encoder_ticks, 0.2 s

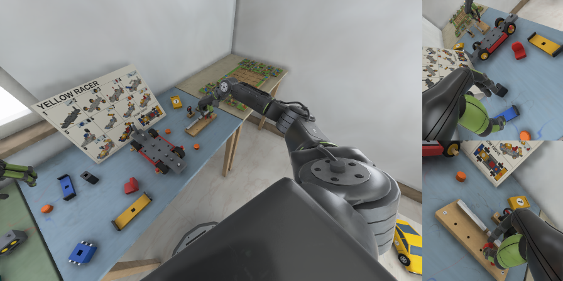R joints 54 49 -51 70 81 -56 -27, 599 -323 63, 2 0 -100, 82 58 2, 2, tips 15 34 124, 16 57 126, 7 45 65, -10 42 58, -22 41 52. L joints 81 63 -77 74 119 -80 -70, 502 356 179, 1 1 -100, -20 98 1, 45, tips 15 -17 124, 23 -77 126, 6 -77 125, -10 -40 66, -21 -39 60. Torso joints 360. Base. Camera 87 -40 583, 53 -33 -78, -53 -85 0
2664,2603,1463,2849,2968,1413,1744,2,15,34,124,16,57,126,7,45,65,-10,42,58,-22,41,52,2974,2762,1171,2888,3398,1139,1249,45,15,-17,124,23,-77,126,6,-77,125,-10,-40,66,-21,-39,60,360,0,0,2048

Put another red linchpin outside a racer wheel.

2687,2592,1444,2935,2892,1395,1881,0,16,41,122,17,50,123,7,45,65,-10,42,57,-21,41,53,2974,2762,1171,2887,3398,1138,1249,45,15,-17,125,23,-76,126,6,-76,125,-10,-40,66,-21,-39,60,360,0,0,2048
